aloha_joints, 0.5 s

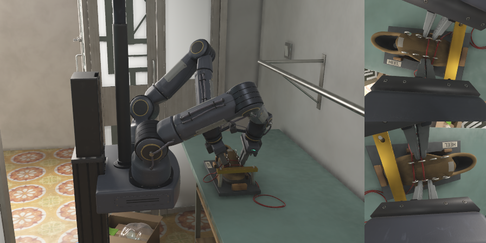R joints 4 59 37 90 -35 53 -131, 454 37 881, -18 35 -92, 8 94 34, 13. L joints -20 50 27 122 -83 63 -67, 375 37 882, 40 25 -88, 9 -97 -23, 2. Torso joints 522. Base. Camera -24 -1472 1535, 14 94 -30, 99 -15 0
[-0.341, 0.871, 0.480, 2.136, -1.451, 1.106, -1.175, 0.02, 0.078, 1.038, 0.650, 1.565, -0.605, 0.932, -2.290, 0.11, 0.522, 0.000, 0.000, 0.000]

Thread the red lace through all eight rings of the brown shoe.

[-0.341, 0.871, 0.480, 2.136, -1.451, 1.106, -1.175, 0.00, 0.082, 1.033, 0.651, 1.573, -0.607, 0.922, -2.291, 0.00, 0.522, 0.000, 0.000, 0.000]
